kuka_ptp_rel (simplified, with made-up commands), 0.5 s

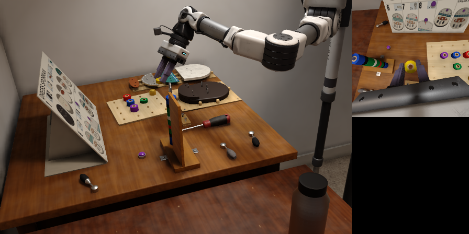R joints -59 89 83 114 125 94 96, 804 89 185, 51 33 -79, 54 -84 0, 29. Torso joints 658. Base. Camera 720 1258 659, 3 -88 -48, -100 0 -7

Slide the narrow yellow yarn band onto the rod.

PTP_REL {A1 -10.17, A2 3.62, A3 -6.77, A4 -1.46, A5 -6.12, A6 1.08, A7 6.10}
GRIP(25.5)
SET_torso({t1 -5.6})
